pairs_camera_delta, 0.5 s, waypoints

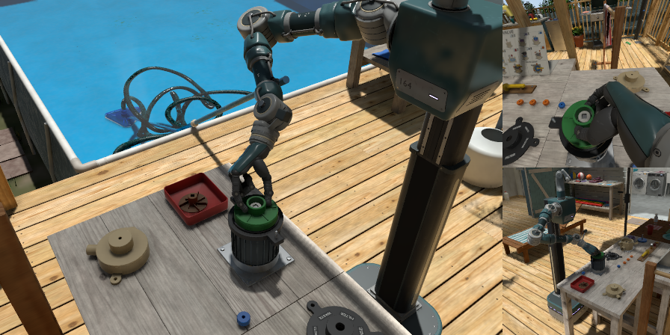R 10 81 1002, 26 97 -4, -92 23 -30, 25, tips 16 19 124, 15 74 125, 6 45 63, -10 42 56, -22 42 51. Base. Camera 856, 0 -79 -62

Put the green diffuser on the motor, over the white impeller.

position x=-24 y=-16 z=-9 rotation rx=+0.0 ry=+2.4 rz=+1.8 grip=+17 thumb thumb_x=+0 thumb_y=-12 thumb_z=+0 index index_x=+0 index_y=+12 index_z=+0 middle middle_x=+0 middle_y=-2 middle_z=+7 ring ring_x=+0 ring_y=-1 ring_z=+6 little little_x=+0 little_y=-1 little_z=+4 | base forward=+0 left=+0 turn_left=+0.0
